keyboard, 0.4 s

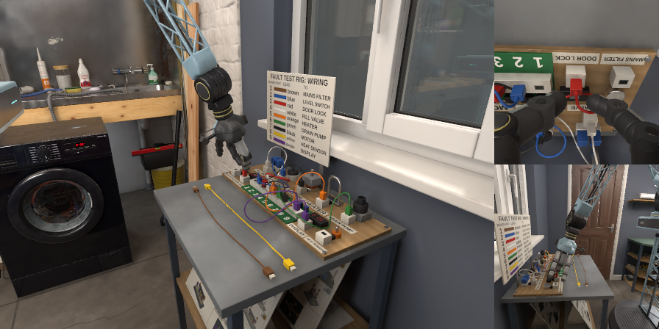R -26 359 949, 27 94 20, -47 -5 88, 22, tips 0 -23 175, 30 117 163, 0 22 178, -30 118 163. Base. Camera 447, -1 36 93, 100 2 0

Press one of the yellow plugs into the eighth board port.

> a11 r64 s6 k1 q4 x1 index 0 2 -1 middle 0 -3 -1 ring 0 2 -3
